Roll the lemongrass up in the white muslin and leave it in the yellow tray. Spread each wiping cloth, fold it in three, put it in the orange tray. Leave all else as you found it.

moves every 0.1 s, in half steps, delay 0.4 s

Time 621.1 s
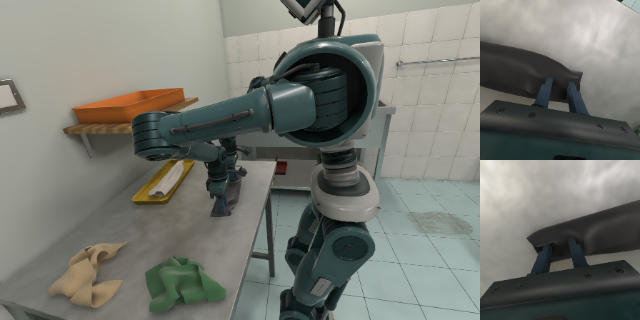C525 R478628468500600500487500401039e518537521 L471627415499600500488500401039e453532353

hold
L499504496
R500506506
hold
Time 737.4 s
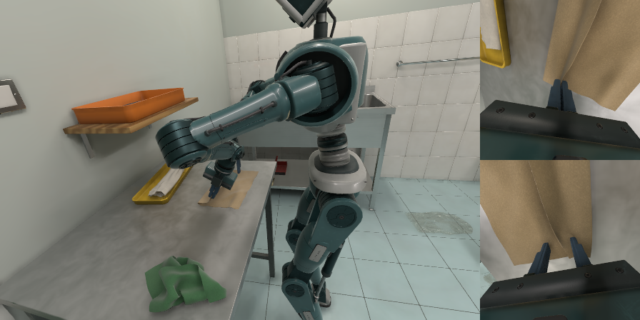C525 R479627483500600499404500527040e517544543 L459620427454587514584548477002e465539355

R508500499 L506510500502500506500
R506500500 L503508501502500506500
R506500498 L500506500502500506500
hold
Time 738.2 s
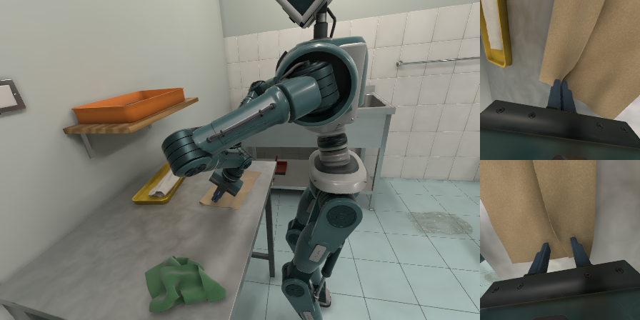C525 R483628483500600500404500527040e518544544 L461624427445582516579558478002e466544356

R497488503500504500500 L509500497494500487500
R497484503500504500496 L508500497495500485500
R497480503500504500500 L506500498495500480500
R495480504500504500500 L506502498495500479500
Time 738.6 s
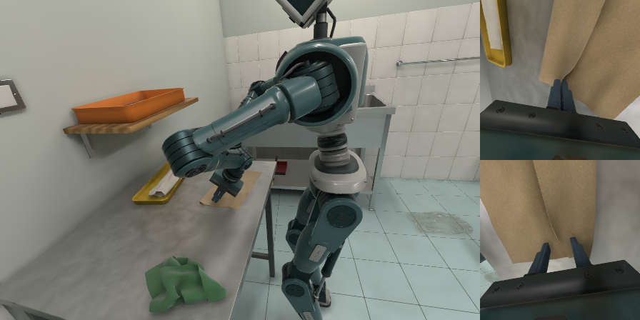C525 R483627483500600500404500528033e518544544 L462624426446583515580556478010e466544356

R492484507499504498500 L508502499495500479500
R491488510499506498500 L508502499493500479500
R487492511500506500500 L508502497493502479500
R486496513500504500500 L506504498493504479500
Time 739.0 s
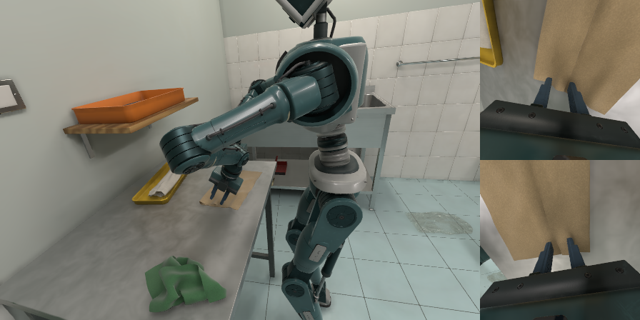C525 R482623483500600500405500530028e518542545 L464624426457589512586545476032e465541355

R484498514500504500500 L506504498493504479500
R482500515500504500500 L506504500495506479500e494484508
R485502511500504500500 L506506498493506479500
R488506508 L504506499493506479500
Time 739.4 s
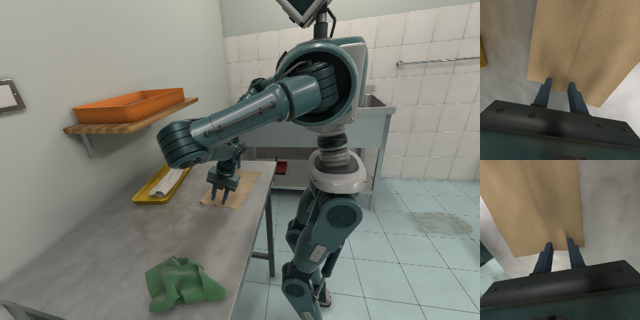C525 R480621485501600500406501534028e518541546 L465625425472596508592529473032e465538356

R493510504 L504504499494506481500
R497514503 L504504499494504483500
R500514500 L504502499495504487500
R500510500 L504502499497502491500
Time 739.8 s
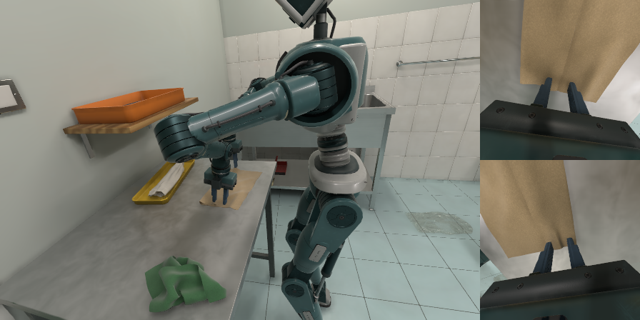C525 R477621488501600500407501537028e518541546 L467626425487599504594513468032e463536358

Re497496499
R500502500 L500500500499500498500
hold
hold
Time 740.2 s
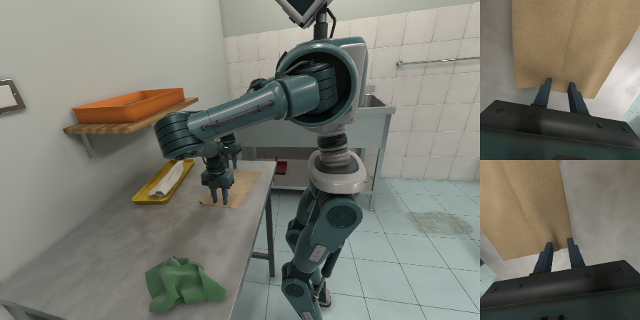C525 R476624488501600500407501537028e518542545 L467626425499600500594501465032e463535359

R500502500501502502528 L504494499
R502506499 L508488497
R504510501 L509482497
R504510501 L513480495500502500500
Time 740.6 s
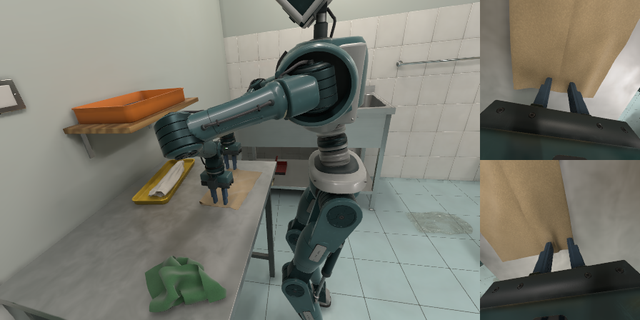C525 R476624488501600500407501537028e518542545 L467626425500600500594500465032e463535359

R504510499 L516480497
R506508498 L520482495
R509506497 L520484495500502500500
R511504496 L520484495
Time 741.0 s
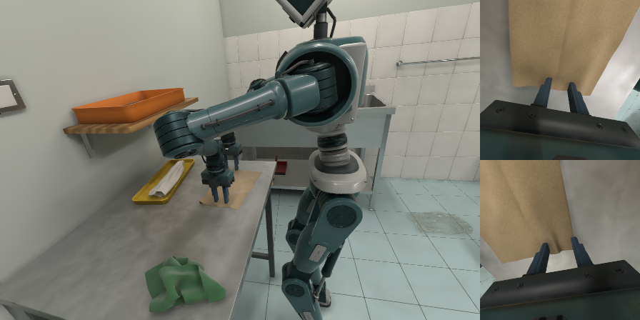C525 R477626488500600500407500537052e518543545 L469624424500600500594500465032e463534357

R509504495 L516486497
R506502498 L512490498
R504502499
hold
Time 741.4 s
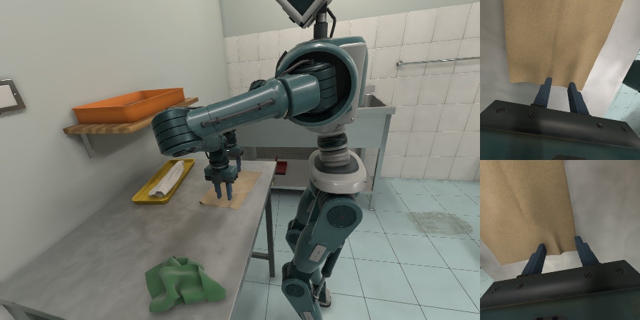C525 R478627488500600500407500537056e519544545 L473620423500600500593500463032e463532356

hold
hold
R502500499500500500512
hold
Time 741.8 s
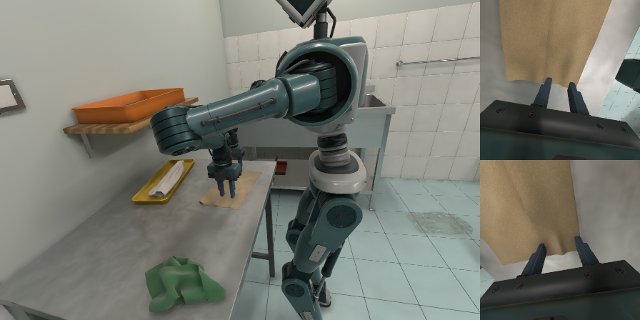C525 R479628487500600500407500538056e519544545 L475618423500600500593500463032e463532356

R504502499
R505502496500498500500
hold
R504502499
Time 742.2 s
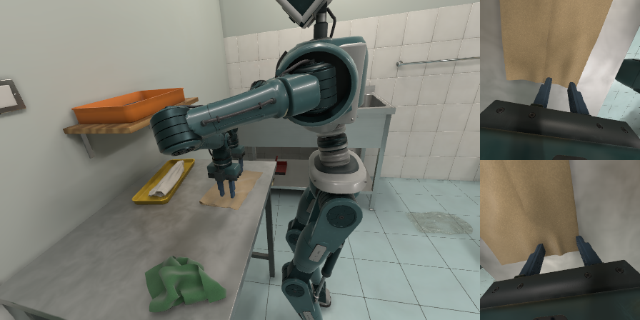C525 R479628487500600500407500538068e519544545 L475618423500600500593500463032e463532356

hold
hold
hold
R502492499
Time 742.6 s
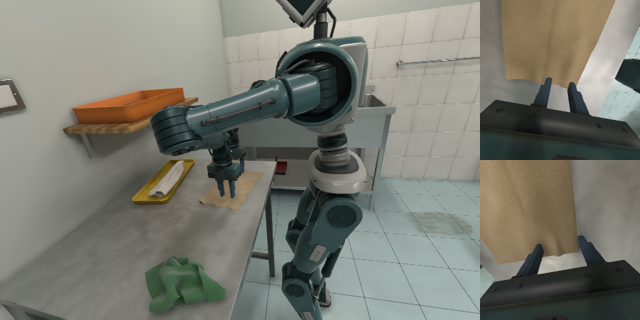C525 R480628487500600500407500537068e519544545 L475618423500600500593500463032e463532356

R502482499
R500478500
R500478500
hold
R500496500
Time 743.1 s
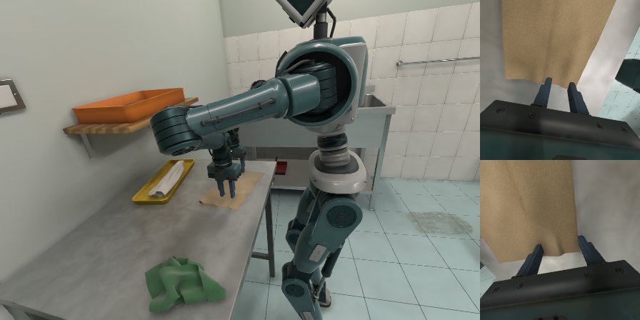C525 R481626487500600500407500537068e519543545 L475618423500600500593500463032e463532356

hold
R500500500
hold
hold
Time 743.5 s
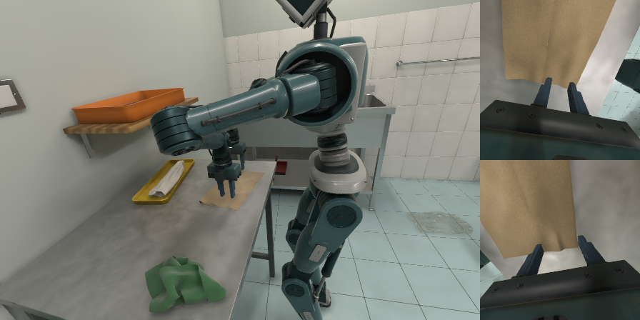C525 R481623487500600500407500537068e520542546 L475618423500600500593500463032e463532356

hold
R498498501
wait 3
R520488491499500498492
R542478479
R556478472500500500492e508492510
R562484470500500500492e506498506
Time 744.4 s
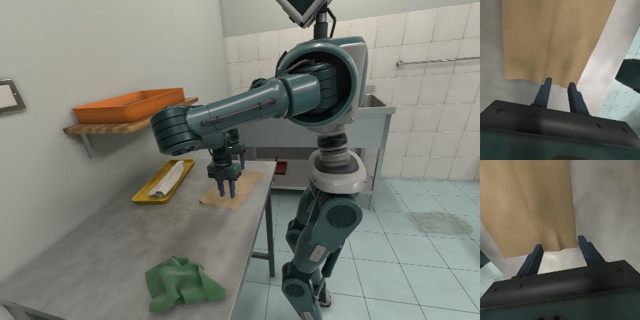C525 R481623487500600500407500537068e520542546 L475618423500600500593500463032e463532356

R562494472499500498492e505504502
R554500477499500498492
R533502486500500500492
R511502494500500500492
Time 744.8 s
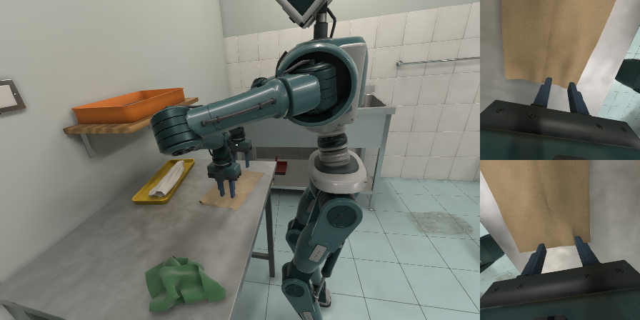C525 R491619482500600500407500537052e521541548 L475618423500600500593500463032e463532356

R500502500500500500492
hold
R502500499500500500494 L502500499500502500494
R505502496500502500500 L506502498
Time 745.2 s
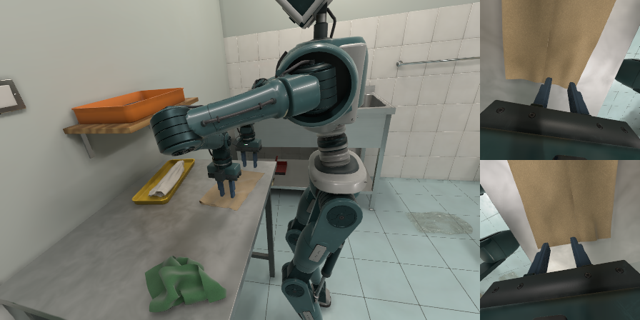C525 R499619479500600500407500537036e522542548 L475618423500600500593500463032e463532356

R511504494 L509506497500504500500
R518506490500504500500 L515508495500506500500
R523508488500504500500 L518510496500506500500
R525508487500504500500 L519512494500506500500e499502504
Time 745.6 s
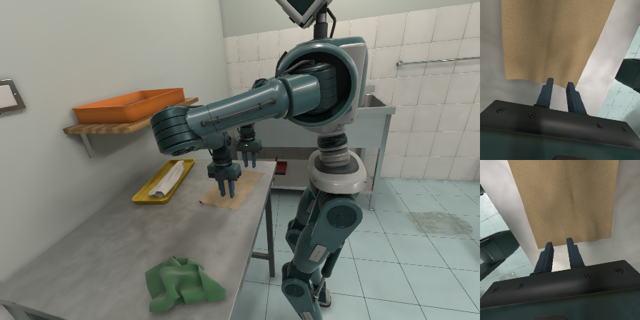C525 R499619478500600500407500537026e522543548 L476618423500600500593500462026e463532356

R523508488500504500500 L519512494500508500500
R521512487500504500500 L515514495
R518516490 L511516496500504500500
R513522494502502499500 L508520497
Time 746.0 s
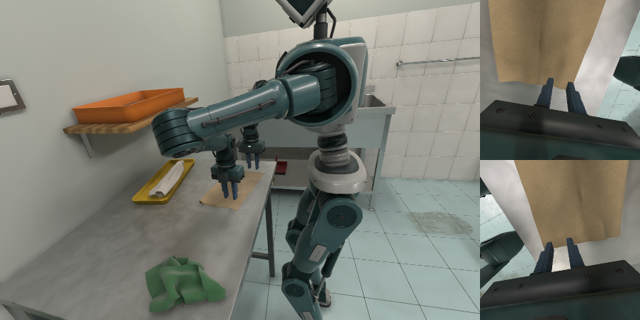C525 R504621476500600500408500540026e522545547 L479620422500600500591500458026e463533356

R507524496 L504520499
R504522499500500500500 L502518499
R502516499 L502512499
L500508500
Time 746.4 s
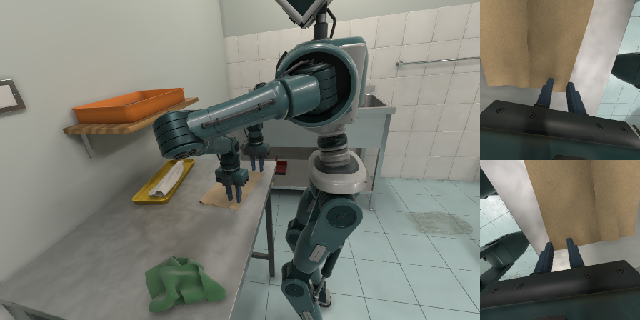C525 R507624474500600500409500542026e522548545 L482624421500600500589500455026e464535356

hold
L500500500
hold
R500500500
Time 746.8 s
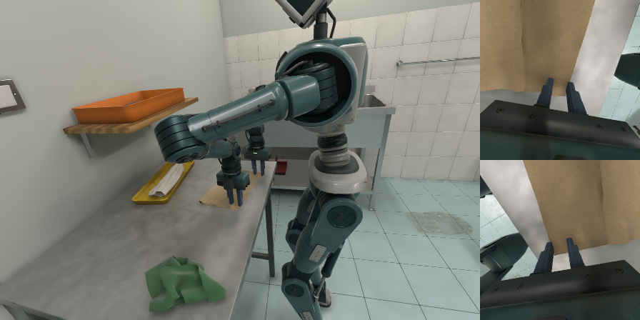C525 R508627474500600500409500542026e522550545 L482627421500600500589500455026e464537357

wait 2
R500502500 L500502500
R500504500 L500504500
R500506500 L500504500
R500506500 L500504500
R500506500 L500504500
L500506500
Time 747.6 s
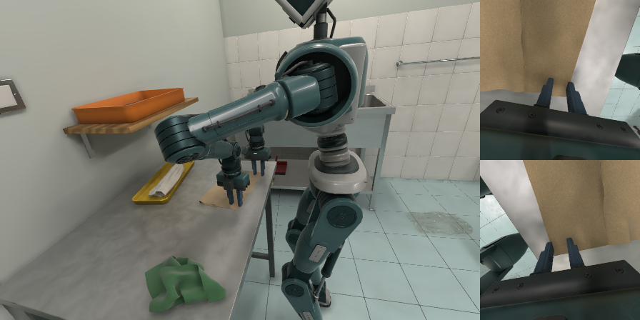C525 R508628474500600500409500542026e522550545 L482627421500600500589500455026e464537357

hold
hold
R500504500
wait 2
R500504500500500500492 L498504501500500500492
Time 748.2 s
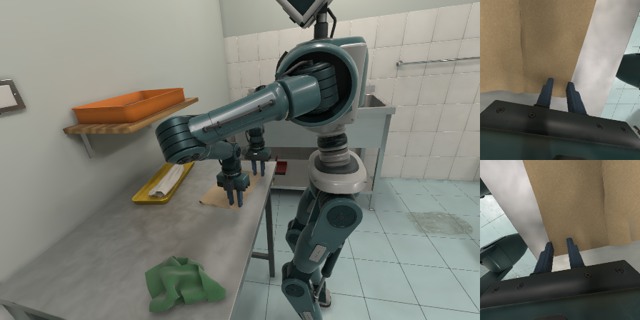C525 R508628474500600500409500542026e522550545 L482628421500600500589500455026e464537357

R496506501 L496504501
R494504502500500500492 L494504502500500500492
R495504504500500500492 L494504502500500500492
R493504504 L492504503
R493504504500500500495 L494504502501500502495
R493506504 L492504503
R493504504500502500497 L494504502500500500497
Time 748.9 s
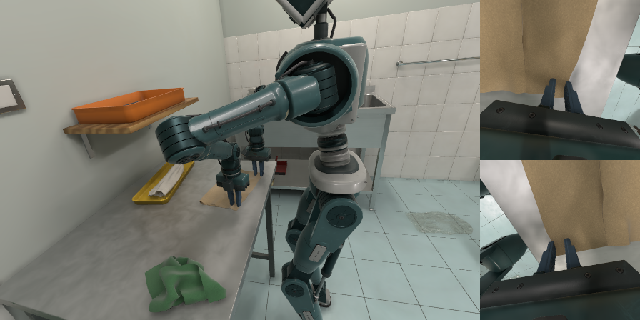C525 R508628474500600500409500542014e522550545 L482628421500600500589500455014e464537357

L494504502
R497506503500500500500
hold
hold
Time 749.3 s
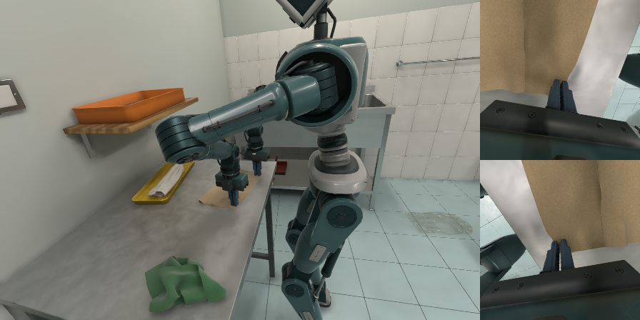C525 R506628474500600500409500542001e522550545 L480627422499600500589501455000e464537357

hold
L498506501
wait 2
R502492499500494500532 L500492500500506500532
R504482499500488500500 L502480499500512500500
R504480499500484500500 L502478499500516500500
R504484499502480499500 L504484499499520498500
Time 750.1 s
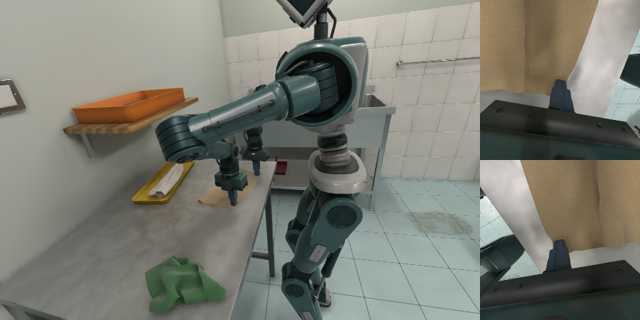C525 R506628475500600500409500542000e522550545 L480628422500600500589500455000e464537358

R504492499502476499500 L503492497500522500500
R504498499500474500500 L503498497500526500500
R504498499500472500500 L505500496500530500500
R506498498500468500500 L504500499500532500500
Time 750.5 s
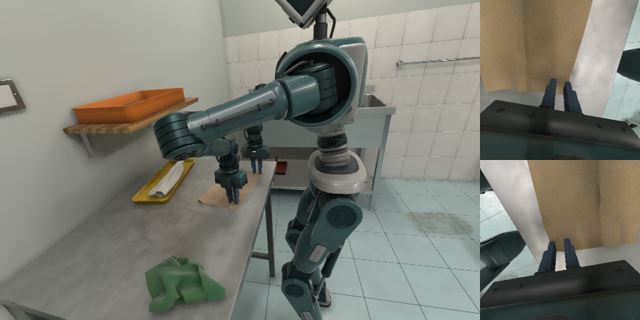C525 R507625475500600500406500534026e521548545 L480624422500600500585500447025e463534357

R505498496500466500500 L504500499500532500500
R505500496500466500500 L504498499500532500500
R506500498500466500500 L505498496500534500500
R504498499500466500500 L505500496500534500500e497486510
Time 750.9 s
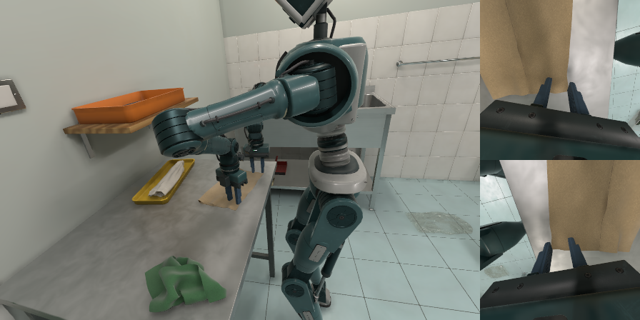C525 R507624474500600501401500514032e520546545 L481623421500600500572500431032e463532357

R504498499500466500500 L504500499500534500500
R506498498500466500500 L504498499500534500500
R506498498500466500500e488486496 L505498496500532500500
R505498496500468500500 L505498496500532500500
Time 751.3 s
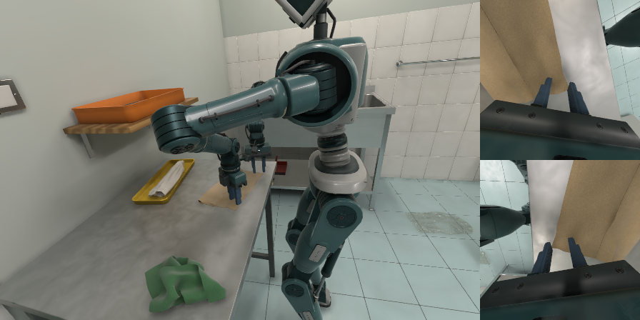C525 R509624474500600500401500488032e519544544 L482623421500600500553500415032e462530358

R505498496500468500500 L503500497500534500500
R506498498500466500500 L504500499500534500500
R504500499500466500500 L504500499500534500500e500500500
R502502499500466500500 L503502497500534500500e504512492
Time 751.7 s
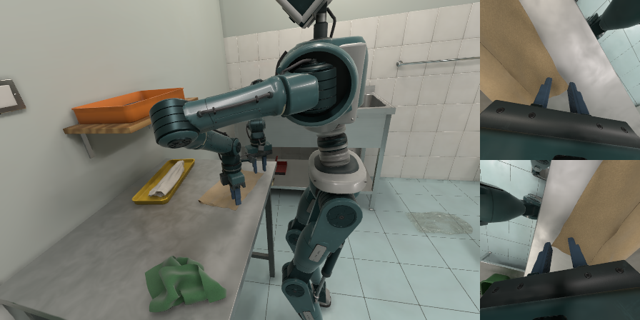C525 R510623473500600500407500463032e516541544 L483623420500600500531500405032e462528359

R504504499500466500500 L501504497500532500500
R502504499500466500500 L501504497500532500500
R500504500500468500500 L502504499500534500500
R500504500500468500500 L502504499500532500500e501506496
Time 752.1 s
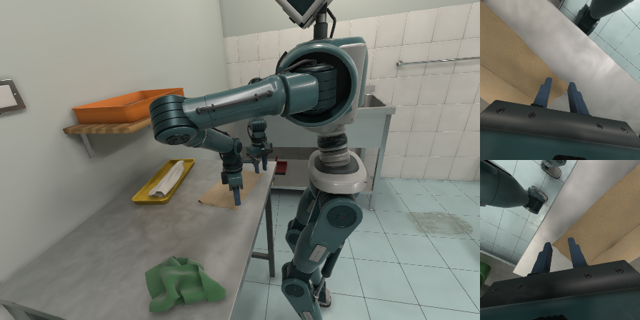C525 R511623473500600500419500441032e515540543 L484623420500600500505500400032e462528359

R501504497500470500500 L501504497500528500500e505518490
R502504499500474500500 L501504497500526500500
R500504500500478500500 L500504500500522500500
R500504500500482500500 L500504500498520501500
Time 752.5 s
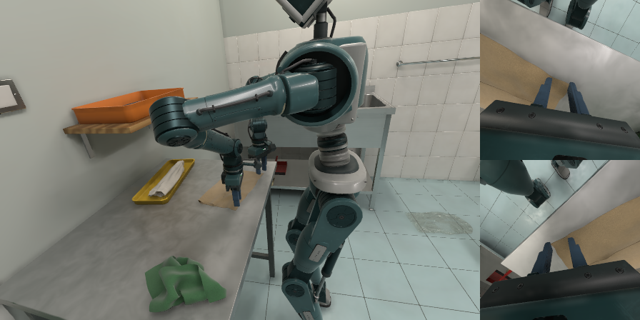C525 R511624473500600500436500423032e513538542 L484624419500600500480500402032e462528359

R502502499500484500500 L500502500500516500500
R502500499500488500500 L500500500500512500500
R500500500500494500500 L500500500500506500500
hold
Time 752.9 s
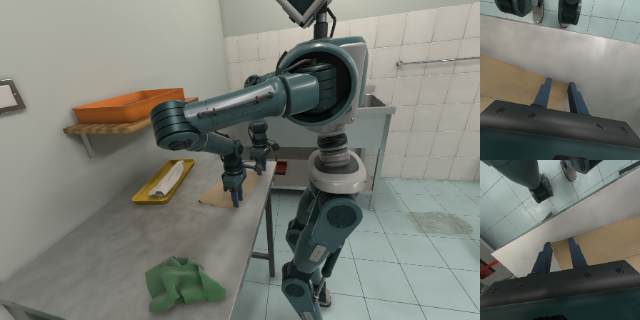C525 R511625473500600500451500413032e512537541 L485625419500600500463500407032e462529359

hold
hold
R499504498 L498504501500498500500
R497506499 L497506503500496500500
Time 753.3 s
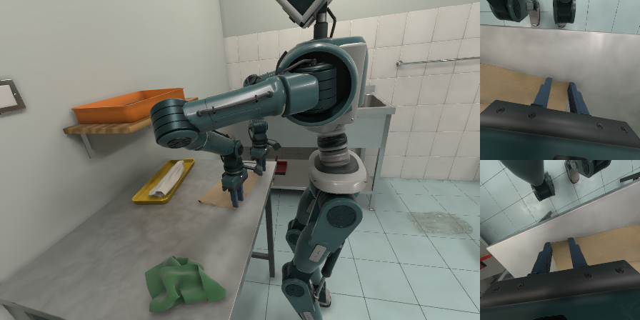C525 R511625473500600500458500409032e511536540 L484625419500600500456500410032e462529360

R497508497 L496508506500494500500
R497510497500502500500 L496508506500494500500
R495510498 L495508504500494500500
R495508498 L497506503500496500500
L499504503
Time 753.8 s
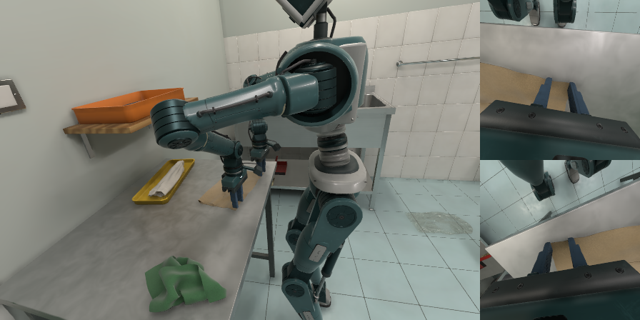C525 R511626472500600500458500409032e511537540 L484625419500600500458500409032e462530360

hold
hold
hold
R500502500 L500502500
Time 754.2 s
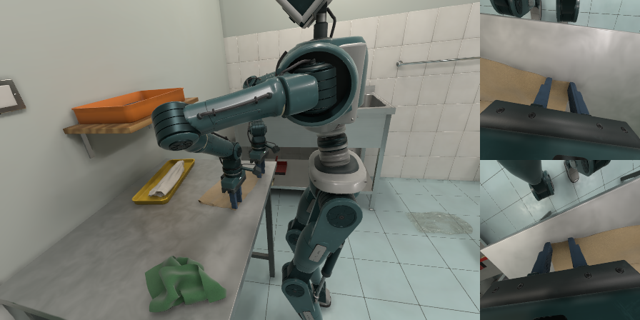C525 R510628472500600500457500410032e511538539 L483627420500600500461500408032e462531361

R500504500
R500504500 L500504500
R500504500 L500504500
R501506502 L500504500
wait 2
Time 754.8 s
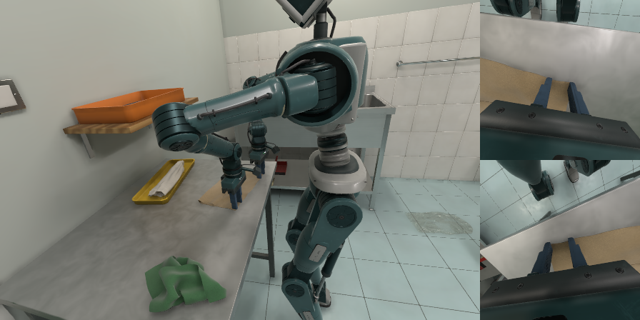C525 R510628472500600500457500410032e511538539 L483627421500600500461500408032e462531361

hold
R500504500
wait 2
R500504500500500500492 L500504500500500500492
R499506496 L501504504
R496504495500500500492 L502504506
R496504495500502500492 L502504506500500500492
R496506495 L503504508
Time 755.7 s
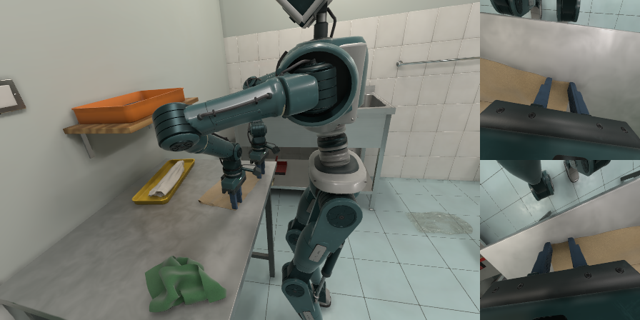C525 R510628472500600500457500410031e511538539 L483628421500600500461500408030e462531361

R498506494500500500493 L502504506499500498493
R497504492 L503504508
R496504495499500498496 L502504506500498500496
R496506495 L502504506
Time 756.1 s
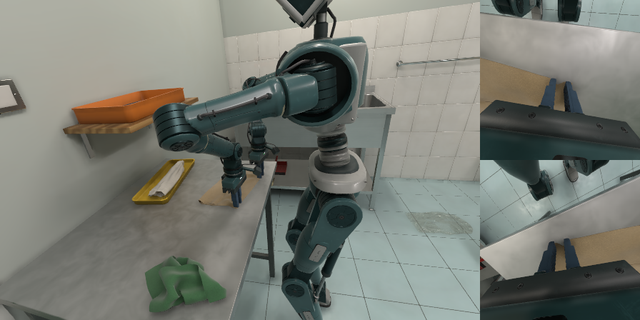C525 R509628471499600500456500410017e510539538 L484628422500600500461500408016e462532362

R499506498500500500497 L501506502498500501497
hold
R501504502 L500504500
hold
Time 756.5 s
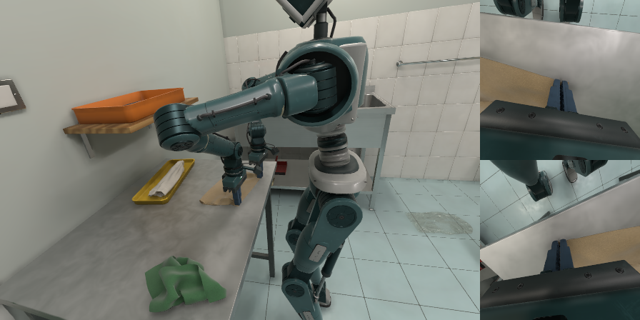C525 R509628469500600500457500410004e509539537 L484627423500600500462500408003e462532363

hold
hold
R500506500
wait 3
R501498502499500496500 L500498500501500496500
R499492503497500492500 L498492501499500492500
R496484501497500491500 L496484501497500491500
R494478502495500491500 L496480501495502491500
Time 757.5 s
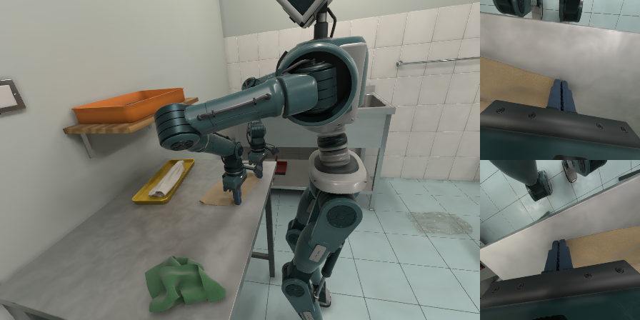C525 R509628469499600500457500410002e509539537 L484627423500600500462500408002e461532364

R494482502496500493500 L497482503497502492500
hold
L498498501
R500500500
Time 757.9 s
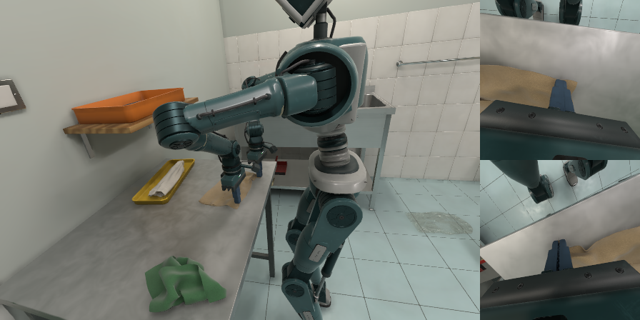C525 R508626469505600498457500410002e510536538 L484625423505600498461500408000e461530364

L500500500500500500540
L502500499501500502540
L503500497502500506539
L502500495503500508500
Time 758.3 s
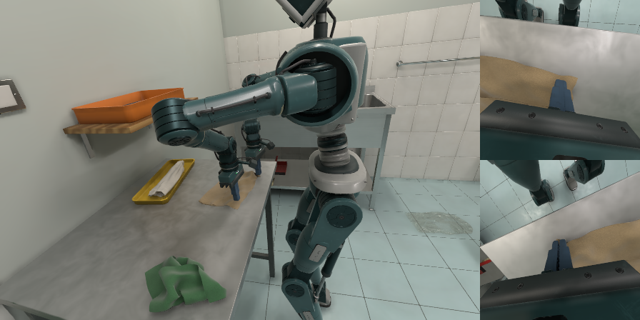C525 R508624470507600497457500410002e510535539 L483623424508600498461501408000e461529363

L502502495503498509500
L502506495503498508500
L502512495502500506500
L503516497
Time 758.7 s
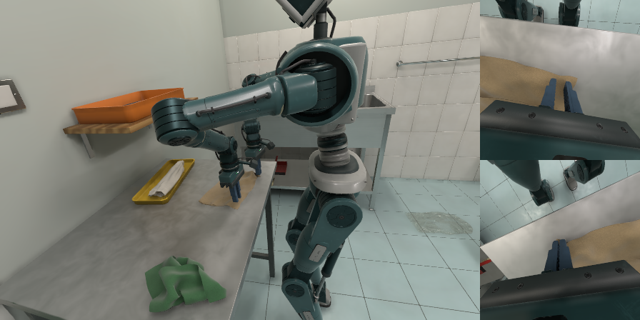C525 R508624470507600497457500410002e510535539 L484623423505600498461501408025e461529363

L503518497
L501512497
L500504500
hold
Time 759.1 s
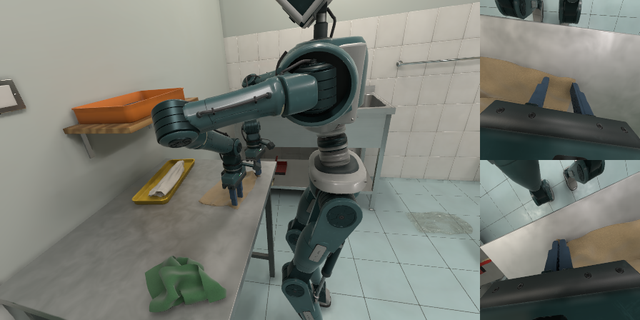C525 R508624470507600497457500410002e510535539 L484625422500600500461500408042e462531362

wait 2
L500502500
L500506500
L500506500
L500506500
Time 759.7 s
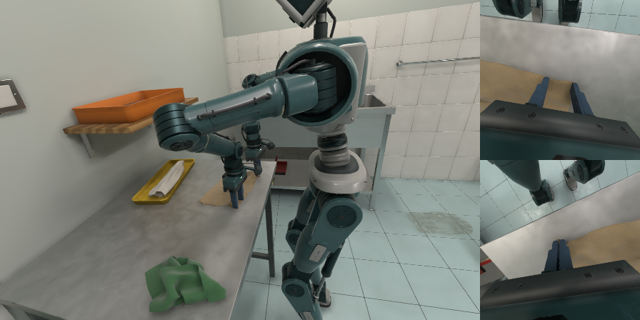C525 R508624470507600497457500410002e510535539 L484627422500600500461500408042e462532362

hold
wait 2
L500504500
hold
hold
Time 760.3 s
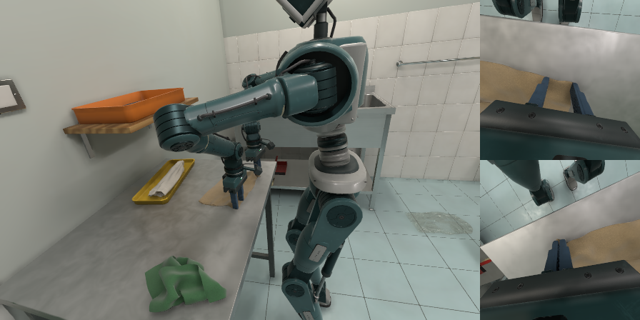C525 R508624470507600497457500410002e510535539 L484628422500600500461500408042e462532363

L500504500500500500492
L501504504
L504506505500500500492
L504506507498500501492
L504504507
L502504506499500498492
L502506506
L504506505500498500492
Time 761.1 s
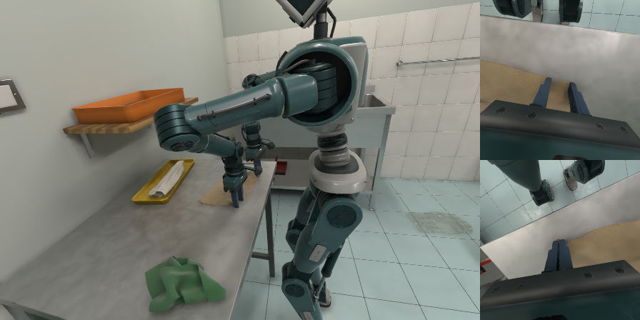C525 R508624470507600497457500410002e510535539 L485628423500600500461500408029e461532364

L504506507
L504506507500500500496
L504506505
L501506502498500501497
